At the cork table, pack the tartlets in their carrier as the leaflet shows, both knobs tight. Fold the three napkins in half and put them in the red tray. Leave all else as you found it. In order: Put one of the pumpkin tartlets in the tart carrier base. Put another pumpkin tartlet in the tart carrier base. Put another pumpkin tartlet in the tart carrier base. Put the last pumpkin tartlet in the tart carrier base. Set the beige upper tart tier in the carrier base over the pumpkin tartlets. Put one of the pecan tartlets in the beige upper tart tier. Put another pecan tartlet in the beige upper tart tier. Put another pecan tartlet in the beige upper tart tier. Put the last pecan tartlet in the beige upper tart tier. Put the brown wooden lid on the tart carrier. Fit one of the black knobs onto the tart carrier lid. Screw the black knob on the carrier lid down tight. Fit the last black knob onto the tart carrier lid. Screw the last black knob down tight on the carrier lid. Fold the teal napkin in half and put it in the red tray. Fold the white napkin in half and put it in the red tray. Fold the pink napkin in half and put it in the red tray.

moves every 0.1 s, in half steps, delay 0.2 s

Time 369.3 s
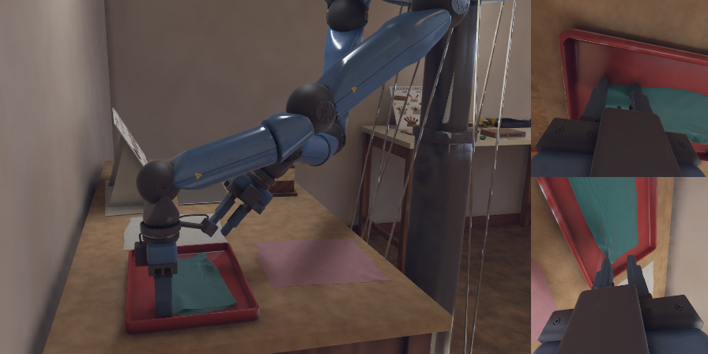C514 R479593508437576485426436482024e547556590 L460612457500600500477500597036e527525490

L502506500500500500497
L502506500500500500497
L502506500500500500497
L502508500500500500497
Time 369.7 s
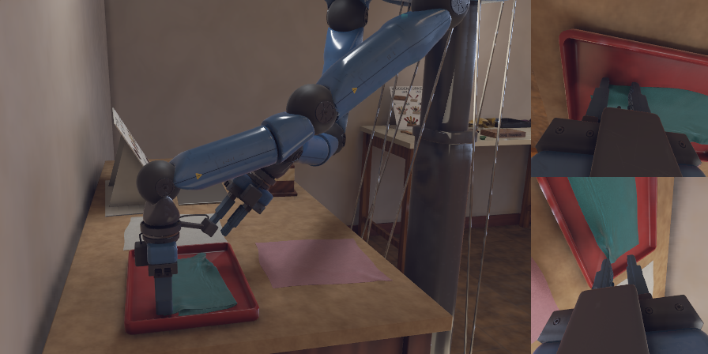C514 R479593508437576485426436482024e547556590 L460612457500600500477500597032e527525490

L502506500500500500497
L502506500500500498497
L502506500500500498497
L502506500500500500497
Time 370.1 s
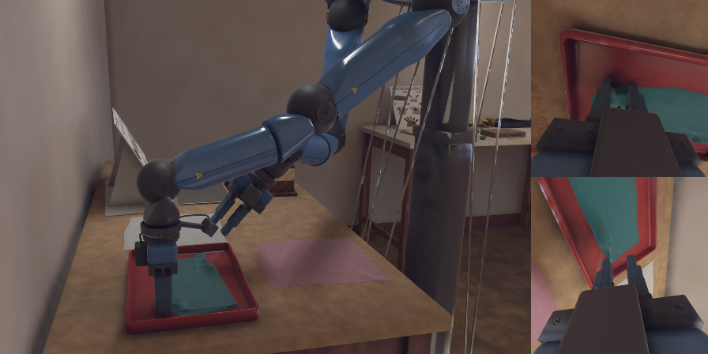C514 R479593508437576485426436482024e547556590 L460612457500600500477500597026e527525490

L502506500500500500497
L502506500500500500497
L502506500500500500497
L502506500500500500497
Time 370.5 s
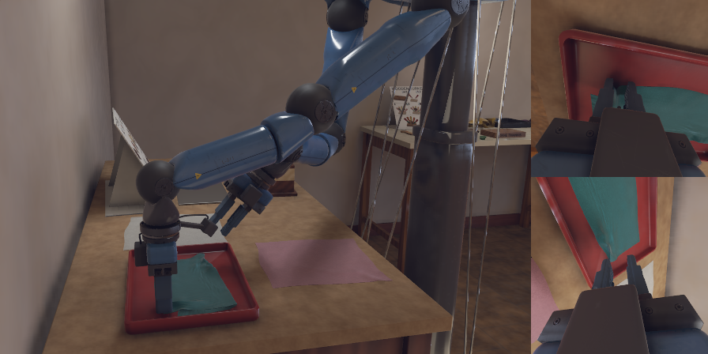C514 R479593508437576485426436482024e547556590 L460612457500600500477500597021e527525490

L502506500500500500497
L502506500500500500497
L502506500500500500497
L502506500500500500497
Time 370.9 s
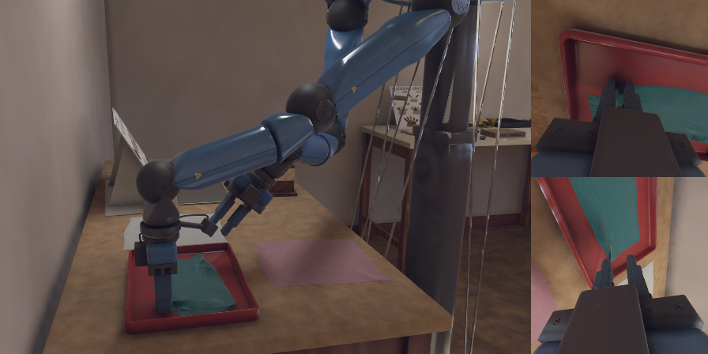C514 R479593508437576485426436482024e547556590 L460612457500600500477500597015e527525490

L502506500500500500497
hold
L502506500500500500497
hold
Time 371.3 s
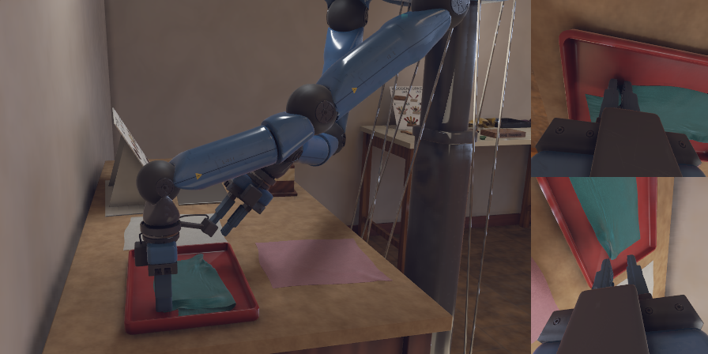C514 R479593508437576485426436482024e547556590 L460612457500600500477500597009e527525490

L502506500500500500497
hold
hold
hold
